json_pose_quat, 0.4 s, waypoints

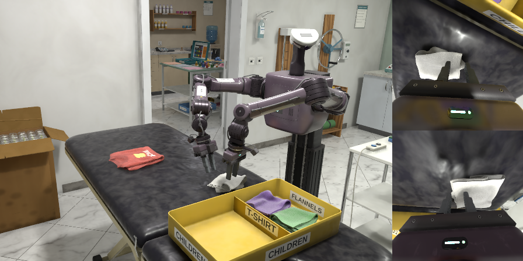R 533 -90 918, -5 34 -94, -99 -10 1, 29. L 521 28 926, 1 -11 -99, 99 13 0, 34. Base. Camera 1561 958 1576, -63 -71 -31, -75 66 2
{"right": {"position": [0.533, -0.090, 0.918], "rotation": [0.112, -0.730, 0.661, 0.133], "gripper": 0.029}, "left": {"position": [0.521, 0.028, 0.926], "rotation": [0.041, 0.658, 0.751, -0.036], "gripper": 0.034}, "base": [0.000, 0.000, 0.000]}

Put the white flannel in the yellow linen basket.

{"right": {"position": [0.534, -0.082, 0.911], "rotation": [0.106, -0.747, 0.644, 0.125]}, "left": {"position": [0.519, 0.031, 0.924], "rotation": [0.039, 0.650, 0.759, -0.030]}}
